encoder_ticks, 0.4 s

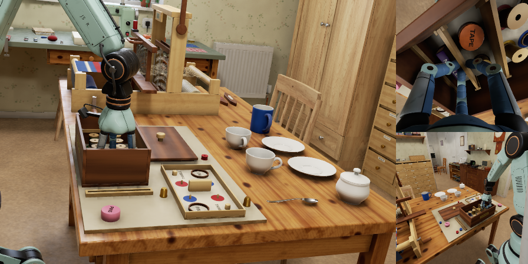R joints 29 4 128 16 39 -63, 304 -151 59, 2 7 -100, 93 37 5, 11, tips 0 -13 144, 14 8 146, -10 4 144. Torso joints 114. Base. Camera -51 -1200 524, 47 83 -31, 88 -45 12
2379,2093,3502,2229,2497,1335,11,0,-13,144,14,8,146,-10,4,144,114,0,0,2048

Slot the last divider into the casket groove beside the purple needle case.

2380,2087,3500,2226,2505,1338,12,0,-15,145,14,8,146,-9,4,144,114,0,0,2048
